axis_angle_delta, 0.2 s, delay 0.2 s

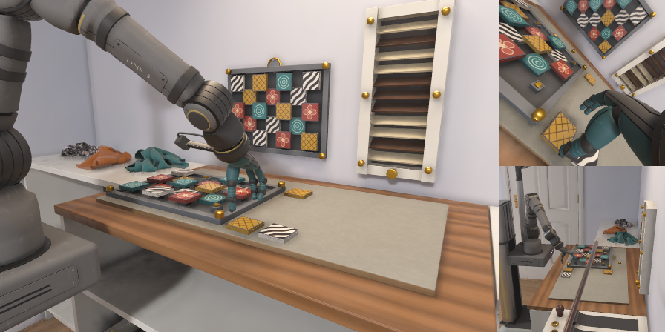R 386 -268 68, 1 0 -100, 100 -4 1, 66, tips 13 0 104, 18 79 105, 4 79 105. Base. Camera -126 -616 270, 82 54 -21, 55 -84 -1

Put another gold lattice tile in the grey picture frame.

position: -0.1 0.1 -3.8; gripper: 6.6; thumb: 0.0 0.0 0.0; index: 0.0 0.0 0.0; middle: 0.0 0.0 0.0
base: 0.0 0.0 0.0
